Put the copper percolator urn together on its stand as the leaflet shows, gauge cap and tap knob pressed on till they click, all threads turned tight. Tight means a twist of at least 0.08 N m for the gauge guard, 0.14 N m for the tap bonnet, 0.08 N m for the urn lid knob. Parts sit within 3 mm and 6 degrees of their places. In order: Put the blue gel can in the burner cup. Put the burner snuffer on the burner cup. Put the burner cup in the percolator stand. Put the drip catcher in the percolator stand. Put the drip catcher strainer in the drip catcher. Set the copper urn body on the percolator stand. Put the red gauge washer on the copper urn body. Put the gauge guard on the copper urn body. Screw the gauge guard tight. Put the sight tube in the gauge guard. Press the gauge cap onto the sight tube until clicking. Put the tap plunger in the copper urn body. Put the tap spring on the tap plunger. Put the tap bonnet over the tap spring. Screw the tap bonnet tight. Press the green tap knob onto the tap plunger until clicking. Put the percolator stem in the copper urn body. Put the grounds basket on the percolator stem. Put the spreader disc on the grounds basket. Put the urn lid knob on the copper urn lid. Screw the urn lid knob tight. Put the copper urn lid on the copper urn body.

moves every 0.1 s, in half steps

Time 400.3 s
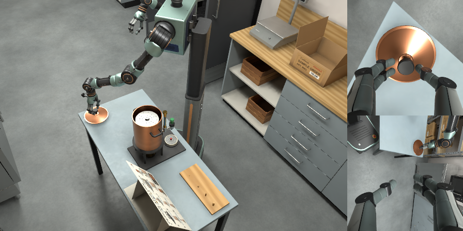C547 R434789727464582455438443446035t500473645i512525647m488525647e523781764 L370879615501600499530500595042t500531646i512471647m488471646e441786601

L502496500500388502500t500495500i500504500m500504501
L502498500500388502500t500494500i500505500
L504498497500390500500t500494500i500505500m500505500
L502498498500392500500t500499500i500505500m500506500
L502498498500398500500i500505500m500506500
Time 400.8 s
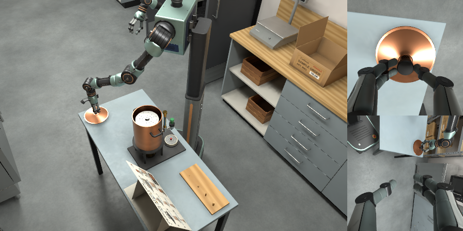C547 R434789727464582455438443446035t500473645i512525647m488525647e523781764 L370879615501600500442501581032t500526646i512476647m488476647e441786601

L502498498500434500500i500505500m500506500
L502498498500474500500i500505500m500506500
Li500502500m500501500
Lt500492498i500503499m500505498
Lt500486496i500507497m500509496
L500498500500508500500t500482494i500511496m500513495
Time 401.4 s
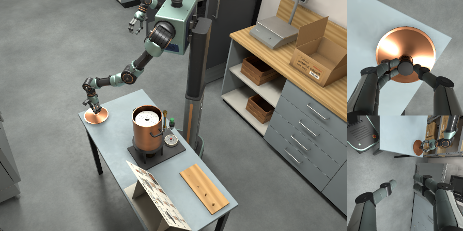C547 R434789727464582455438443446035t500473645i512525647m488525647e523781763 L370879615501600500420501561028t500526646i512480647m488480647e440786601

L502498500500522500500
L502498500500556502500t500486496i500510497m500512497
L502498502500590500500t500489497i500508498m500510497
L504498501500606500500
L504498499502606500500t500487496i500509497m500511496
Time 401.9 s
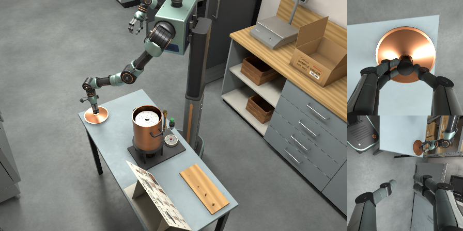C547 R434789727464582455438443446035t500473645i512525647m488525647e523781764 L370879615500600499468501595027t500525646i512480647m488480647e440786602

L504498499502610500500t500485495i500511496m500512496
L502498498500610500500t500484495i500512496m500513496
L502498498500608500500
L502498498500608500500
L502498498500608500500
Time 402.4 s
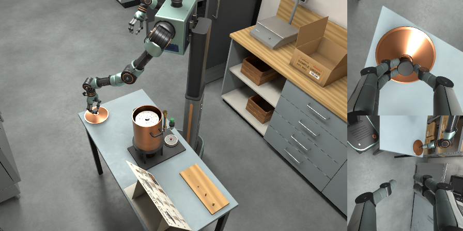C547 R434789727464582455438443446035t500473645i512525647m488525647e523781764 L370879615500600500563500577027t500525646i512481646m488481647e441786602

L502498498500610500500
L502498498500608500500
L502498498500608498500
L502498498502610498500
L502498498502608500500
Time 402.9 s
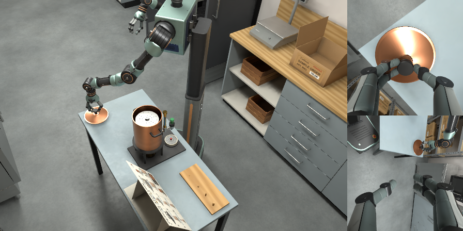C547 R434789727464582455438443446035t500473645i512525647m488525647e523781764 L370879615501600500599499487027t500525646i512481646m488481647e440786602

L502498498500608500500
L502498500500610500500
L502498500500608500500
L502498500500608500500
L502498500500610498500
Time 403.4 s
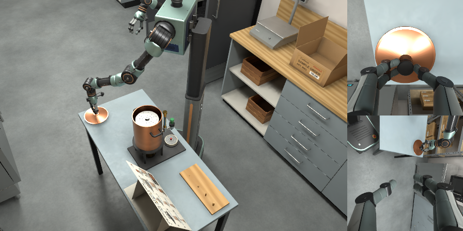C547 R434789727464582455438443446035t500473645i512525647m488525647e523781763 L370879615500600499541500409027t500525646i512481646m488481647e441787602

L502498500500610498500
L500498500502608500500
L502498500502608500500
L502498498500610500500
L502498498500610500500t500488496i500508497m500510497
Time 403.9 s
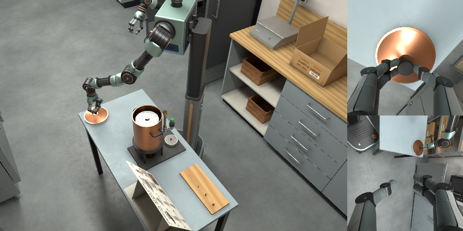C547 R434789727464582455438443446035t500473645i512525647m488525647e523781763 L370879615500600500444500417027t500525646i512481646m488481647e440786602

L502498500500608500500t500496499i500503499m500503499
L502496500500600500500t500501500i500499500m500499500
L502496500500570500500t500502500i500498500m500498500
L502496500500524500500t500503500i500497500m500497500
L502496500500464500500t500504500i500496500m500496500
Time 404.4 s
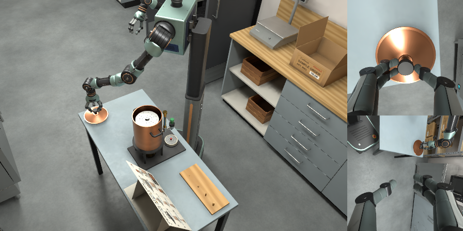C547 R434789727464582455438443446035t500473645i512525647m488525647e523781764 L370879615501600500404500472032t500528646i512479647m488478647e440786602

L504498499500414500500t500505500i500493500m500492500
L504498497500392500500t500501500
L502498498498390500500i500495500
L502498498498390502500m500498500
L502498500500390502500
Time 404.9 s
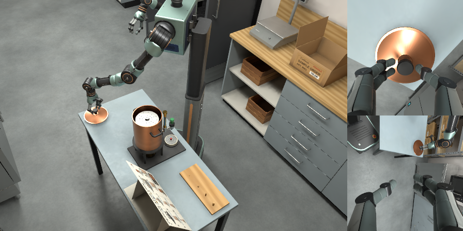C547 R434789727464582455438443446035t500473645i512525647m488525647e523781764 L370879615500600499465499406042t500530646i512471647m488471647e441786602

L502498500500390500500
L502496498500390500500
L502498500500388502500
L502500498500392500500
L502498500500388500500
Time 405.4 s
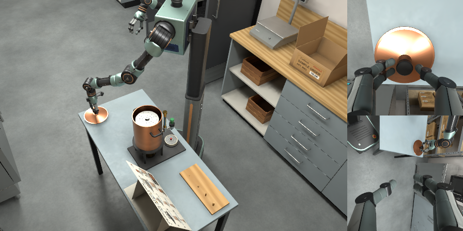C547 R434789727464582455438443446035t500473645i512525647m488525647e523781764 L370879615501600500562499421042t500530646i512471647m488471647e440786602

L502496498500388502500
L504498499500390500500
L502498498500388500500
L502498500500390500500
L502498498498390500500
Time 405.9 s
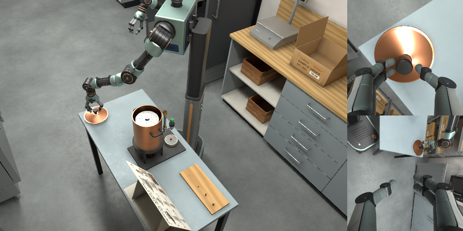C547 R434789727464582455438443446035t500473645i512525647m488525647e523781764 L370879615501600500599499513042t500530646i512471647m488471647e440786602

L502498498498388500500
L502498500500388502500
L504498499500390502500
L502498498500390500500
L502498498500388500500
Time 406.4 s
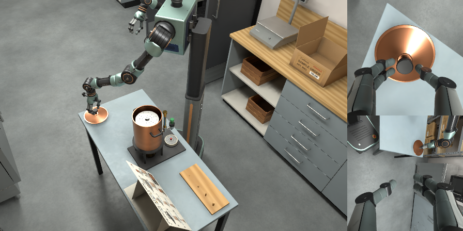C547 R434789727464582455438443446035t500473645i512525647m488525647e523781764 L370879615501600500548500588042t500530646i512471647m488471647e440786602

L502498500498392502500t500495500i500504500m500505500
L502498500498388500500t500494500i500505500m500506500
L502496500500390500500t500494500i500505500
L502496498500390502500t500494500i500505500m500506500
L504498497500396502500t500499500i500505500m500506500
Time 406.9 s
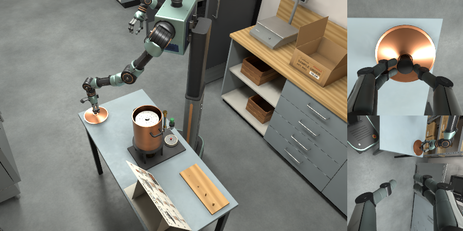C547 R434789727464582455438443446035t500473645i512525647m488525647e523781764 L370879615500600500441500581031t500525646i512476647m488477647e441787602

L502498498500436500500i500505500m500506500
Li500500499m500506500
L502498498500496500500i500499500m500506500
Lt500494498i500503499m500503499
Lt500489496i500508498m500506497
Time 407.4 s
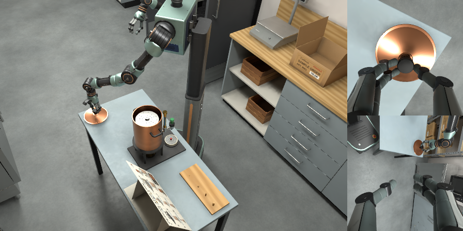C547 R434789727464582455438443446035t500473645i512525647m488525647e523781763 L370879615501600500420501560028t500525646i512477647m488482648e441787601

L500498498500502500500t500490497i500507498m500505497
L500498498500508500500t500490497i500507498m500506497
L500498498500522500500t500489497i500508498m500507498
L502500498500556500500t500489497i500509498m500508498
L502500498500588500500
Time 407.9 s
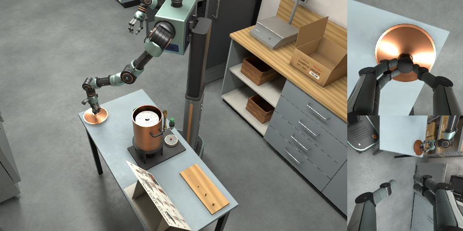C547 R434789727464582455438443446035t500473645i512525647m488525647e523781764 L370879615501600500435501576026t500523645i512478646m488482647e440786602

L502500498500604500500m500508497
L500500500502608500500t500488496i500511497m500510497
L500500500502610500500t500486495i500513496m500511496
L500500498502610500500t500485495
L502500498500608500500m500511496
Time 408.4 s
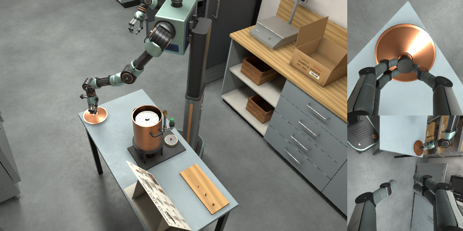C547 R434789727464582455438443446035t500473645i512525647m488525647e523781763 L369879614500600500528500596025t500523645i512478646m488483646e440786602

L502500500500610500500i500513496
L502500500500610498500
L502500500502608498500
L502500500502606498500
L504500499500608500500
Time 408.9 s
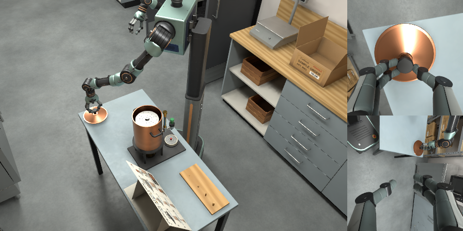C547 R434789727464582455438443446035t500473645i512525647m488525647e523781763 L369879614500600500596500527025t500523645i512478646m488483646e439785602

L506500499500608500500
L506500499500610498500
L506500499500610498500
L504500499500608498500
L504500497500608498500
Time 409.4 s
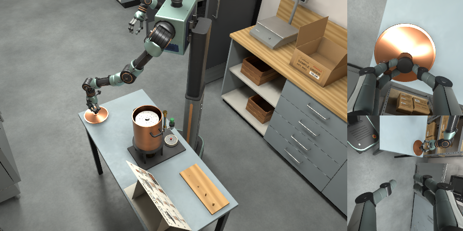C547 R434789727464582455438443446035t500473645i512525647m488525647e523781764 L369879615500600500580500441025t500523645i512478646m488483646e439786602

L504500497500610498500
L503498495500610500500
L503498495500608500500
L503500495500610500500
L502500498500608498500
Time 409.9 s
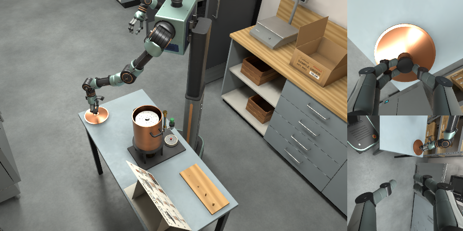C547 R434789727464582455438443446035t500473645i512525647m488525647e523781764 L369880615500600500481500402025t500523645i512478646m488483646e440786602

L501498496500608500500
L502498498500610500500t500489496i500510497m500508497
L502498498500608500500t500496499i500504499m500503499
L502498498500604500500t500501500i500499500m500499500
L502498498500570500500t500502500i500498500m500498500
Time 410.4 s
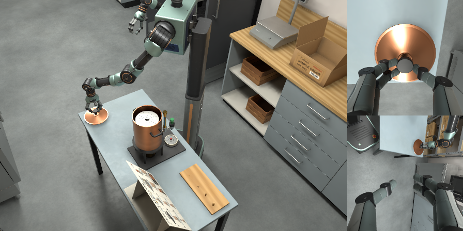C547 R434789727464582455438443446035t500473645i512525647m488525647e523781764 L369879615501600500411501454026t500523645i512477646m488482646e440786602

L500496498500524500500t500503500i500497500m500497500
L500496498500464500500t500504500i500496500m500496500
L502498498500414502500t500505500i500494500m500490500
L502498500500392502500
L504498499500390500500i500498500m500494500
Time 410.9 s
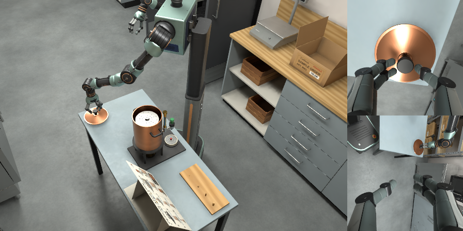C547 R434789727464582455438443446035t500473645i512525647m488525647e523781764 L369879614500600500429500430040t500529645i512471647m488473647e440786601

L502498500500388500500
L502498500500388500500
L502498500500390500500
L502498500498390500500
L502498498498390500500
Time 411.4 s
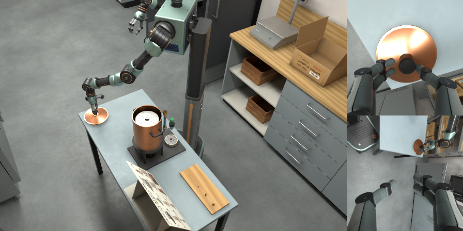C547 R434789727464582455438443446035t500473645i512525647m488525647e523781764 L369879614501600499526499403042t500530645i512470647m488471647e439785602

L502496500500390502500
L502496500500390502500
L504498499500390500500
L502498500500390500500
L502498498500390502500
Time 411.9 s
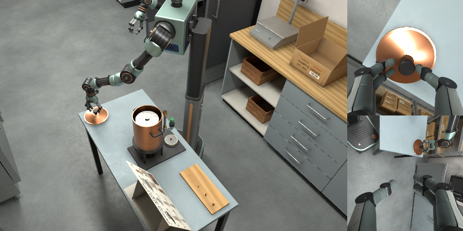C547 R434789727464582455438443446035t500473645i512525647m488525647e523781764 L369879614501600500596499473042t500530645i512470647m488471647e439785602

L502498498500392502500
L504498497500388500500
L502498500500390500500
L502498500498392500500
L502498500498390500500
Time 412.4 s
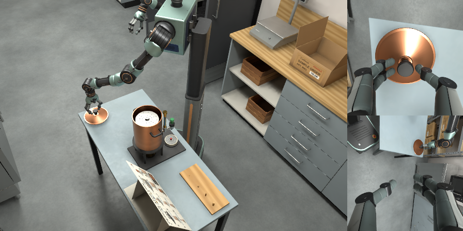C547 R434789727464582455438443446035t500473645i512525647m488525647e523781764 L369879614501600500574500568042t500530645i512470647m488471647e439785602

L502498500500388502500
L502498498500388502500
L504498497500388500500t500496500i500504500m500504500
L502498498500388500500t500495500i500505500m500505500
L502498500500390500500t500495500i500505500m500505500
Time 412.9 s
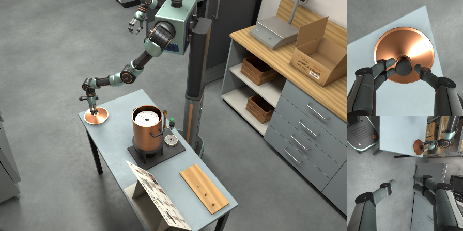C547 R434789727464582455438443446035t500473645i512525647m488525647e523781764 L369880614501600500478500598037t500528645i512473647m488473647e439786602

L502498500498390500500t500495500i500505500m500501500
L502498500498398502500t500495500i500505500
L502498500500436502500t500495500i500499500m500499500
Lt500495500i500499500
Lt500498499i500503499m500504499
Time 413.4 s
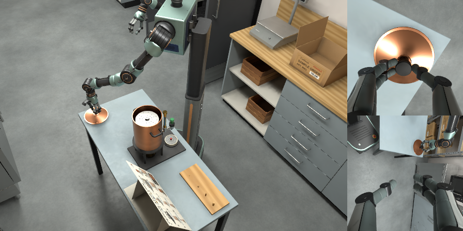C547 R434789727464582455438443446035t500473645i512525647m488525647e523781764 L369880614500600500420500561030t500522646i512476647m488473647e439786601

Lt500493497i500508498m500509498
L504498499t500491496i500510497m500511497
L504496499500500500500i500509498
L502496500500504500500t500490497
L502496500500512500500
L502498500500536500500i500507498m500508498
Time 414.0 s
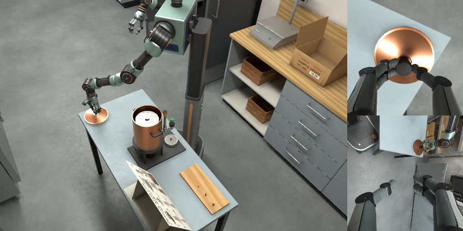C547 R434789727464582455438443446035t500473645i512525647m488525647e523781764 L369880614500600500423501564027t500521645i512478646m488475646e440786602

L504498497500574500500
L504498497500598500500
L504498497500608500500t500489496i500508498m500509498
L504498497502608500500t500488496i500509498m500510498
L504498497502610498500t500486495i500510497m500511497
